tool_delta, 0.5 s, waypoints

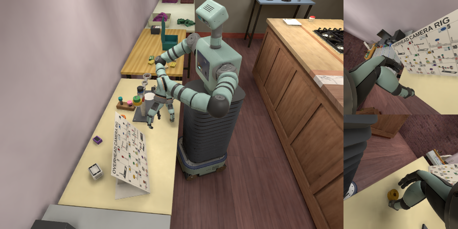R -9 972 952, 0 100 0, 15 0 -99, 46, tips 13 10 104, 17 69 106, 4 68 106. L -95 693 650, 7 100 -4, 56 -1 83, 59, tips 13 -3 105, 18 -75 105, 3 -75 106. Base. Camera 1762, -1 70 71, 100 1 0

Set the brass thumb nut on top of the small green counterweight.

R500500515500500500485t500512499i500492499m500494499 L500500500500500500501t500500500i500500500m500500500 B500500500
